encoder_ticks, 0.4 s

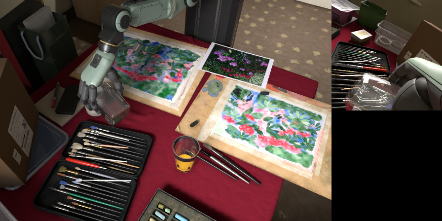R joints 9 5 99 5 -66 7, 624 -41 138, 4 16 -99, 97 -23 0, 73, tips 23 10 149, 27 102 150, 5 102 150, -16 101 146. Torso joints 753. Camera 1040 436 817, -54 -33 -77, -52 86 0
2154,2109,3169,2109,1293,2125,73,23,10,149,27,102,150,5,102,150,-16,101,146,753

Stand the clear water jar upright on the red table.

2057,2123,3142,1898,1276,2182,58,23,55,139,26,74,146,6,86,147,-16,96,145,753
